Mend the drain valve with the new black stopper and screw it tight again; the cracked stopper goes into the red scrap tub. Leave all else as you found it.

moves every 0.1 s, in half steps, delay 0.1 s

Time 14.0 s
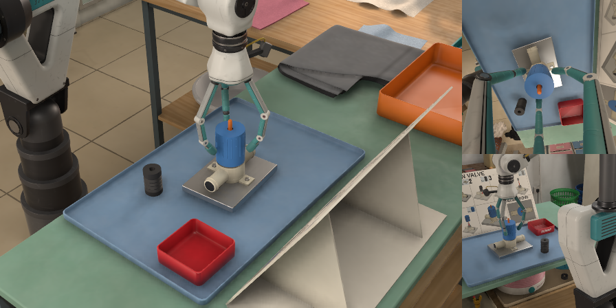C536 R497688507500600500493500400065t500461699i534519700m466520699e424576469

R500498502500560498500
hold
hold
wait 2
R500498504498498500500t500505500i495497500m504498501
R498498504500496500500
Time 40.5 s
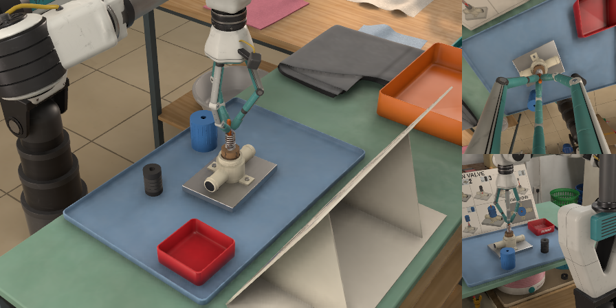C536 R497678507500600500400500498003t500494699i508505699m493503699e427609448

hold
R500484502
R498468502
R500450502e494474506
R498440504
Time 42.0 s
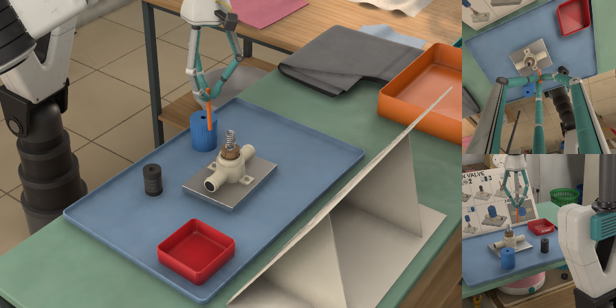C536 R483662504501600500400501498003t500494699i508505699m493504699e416601444

R387558479
R391556481e415530449
R409548486
R429538490
R454524495
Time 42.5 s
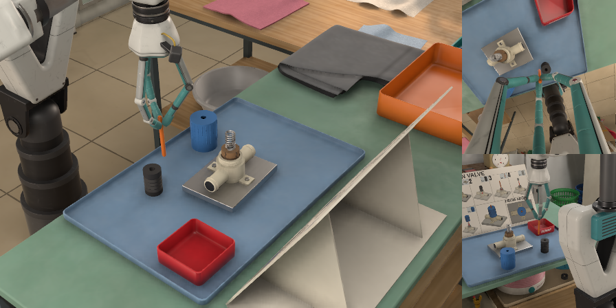C536 R463673500501600500400501498003t500494699i508505699m493504699e400606434

R476512499i491493495m510498496
R490504501
R496500502
hold
hold
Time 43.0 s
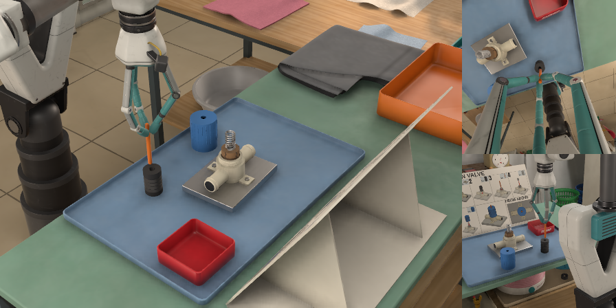C536 R460675500500600500400500498003t500494699i509505698m494505699e398608433

hold
Ri489494496m509495497
hold
Rt500504498i492497497m506497498
hold
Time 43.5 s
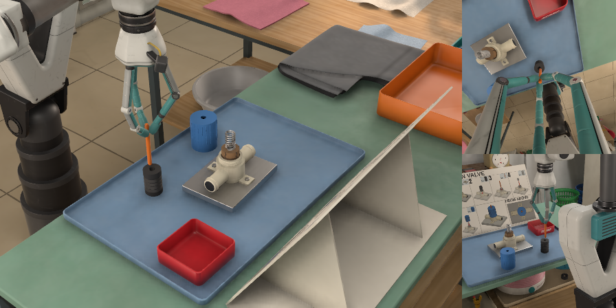C536 R460675499500600500400500498003t500494699i509505699m493505699e398608433

hold
R500500504t500504499
R500504502502500498500
R502508502504500498500
R502510502
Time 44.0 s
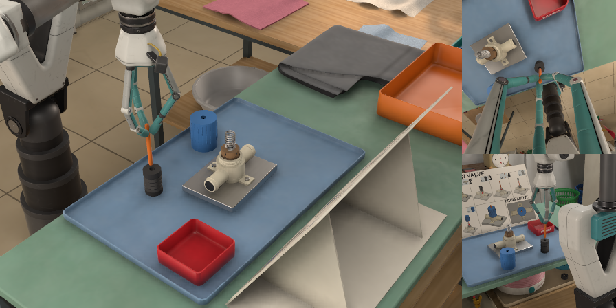C536 R460676500501600501400501498003t500494699i509505699m493505699e397608432

R502510502504500498500
R502510504
R500510504i492497498m506496498
R500512504
R500512502
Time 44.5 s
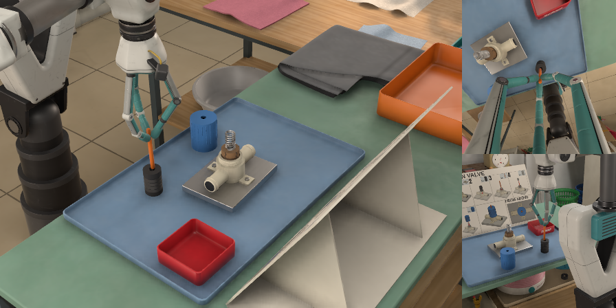C536 R460678500502600503400502498003t500494699i508506699m493504699e397610432

R500512502
R500496502t500505498i491495497m509496497
Ri491495496
R500490504
Rm508497497
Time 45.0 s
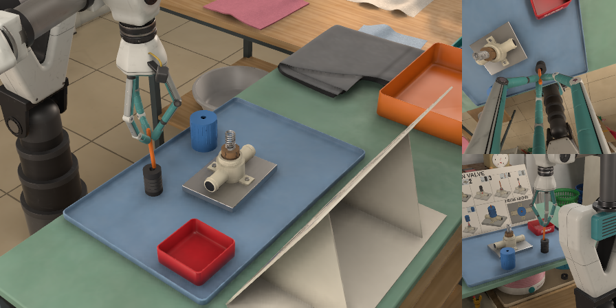C536 R460679500501600503400502498003t500494699i508506699m493504699e397611431

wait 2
R500494504
R500492504i491494496m509497496
R500490502498500502500
R500492502498500504500i490494496
R500496502496500506500
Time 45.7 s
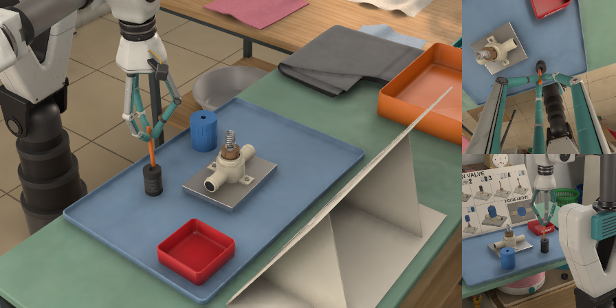C536 R460678500501600503400501498003t500494699i508505699m493504699e397610432

R500498504498500508500
Rt500506498m510497497
Ri489493496
hold
R500498502498500500500i490494496
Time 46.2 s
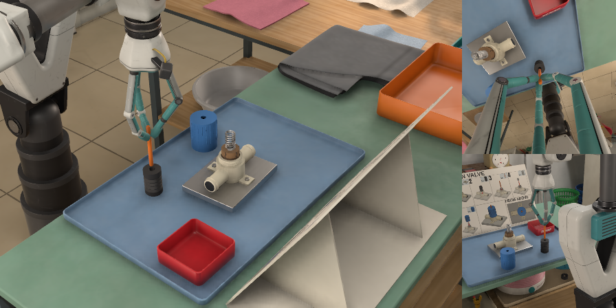C536 R460678500497600501400497498003t500494699i508505699m493504699e399609433

hold
hold
hold
R500498500
R502500500
R502506500
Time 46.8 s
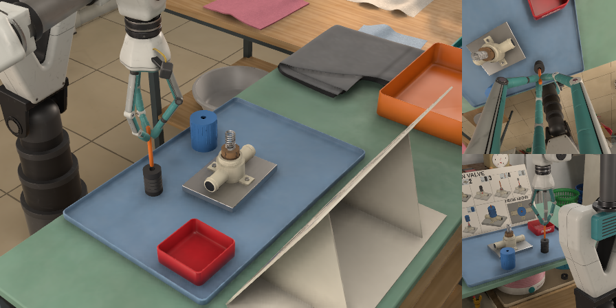C536 R460678499497600501400497498003t500494699i508505699m493504699e400609433

R500510502
R500512504
R500512504
R500514504
R500514502
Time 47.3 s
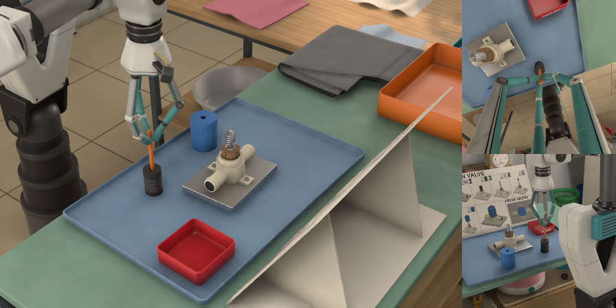C536 R461680499498600501400498498003t500494699i508505699m493504699e400611433

R500496502
Rt500505499m510498497
hold
R498496504
hold
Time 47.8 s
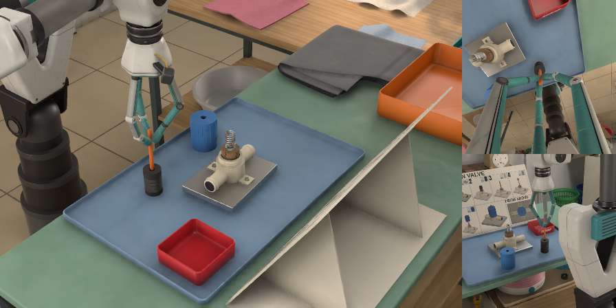C536 R461680499497600501400497498003t500494699i509505699m494504699e400611433

hold
R498498504
R498498506
Rt500502499i493496497m507499498
R500498506
Ri491495497
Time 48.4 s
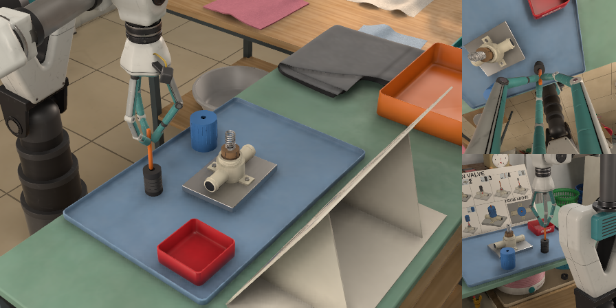C536 R460680499497600501400497498003t500494699i509505699m494504699e400611433

Ri490495496
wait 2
R500498504
hold
R502498506
hold
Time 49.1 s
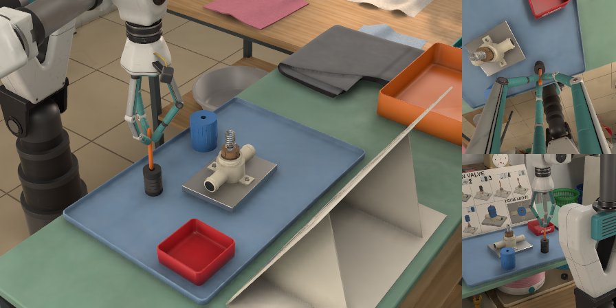C536 R460680500497600501400497498003t500494699i509505699m494504700e400611433

R500500504
R500504502
R500508502
R500510502
R500512504
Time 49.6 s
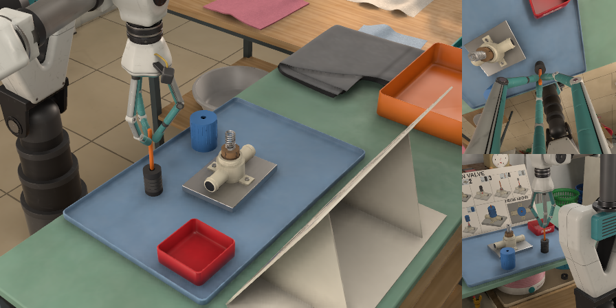C536 R461681500497600501400497498003t500494699i509505699m494504700e401612433

R498512504
R498514504
R500514502
R500514502
R500514502
